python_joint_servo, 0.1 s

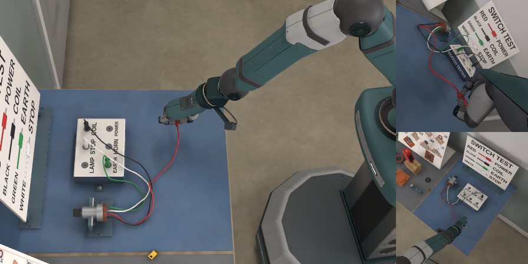R joints 14 33 117 -13 -17, 606 -133 912, 9 -21 -97, 100 -1 9, 1, tips 18 34 106, 19 57 107, 6 44 66. Torso joints 647. Camera 773 669 2285, -14 -48 -87, -98 17 6
arm.servo_j([0.247, 0.576, 2.036, -0.233, -0.300])
arm.gripper.move(0.001)
arm.move_thumb(0.018, 0.034, 0.106)
arm.move_index(0.019, 0.057, 0.107)
arm.move_middle(0.006, 0.044, 0.066)
torso.move(0.647)

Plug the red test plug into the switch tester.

arm.servo_j([0.255, 0.558, 2.006, -0.286, -0.011])
arm.gripper.move(0.000)
arm.move_thumb(0.018, 0.036, 0.105)
arm.move_index(0.019, 0.054, 0.106)
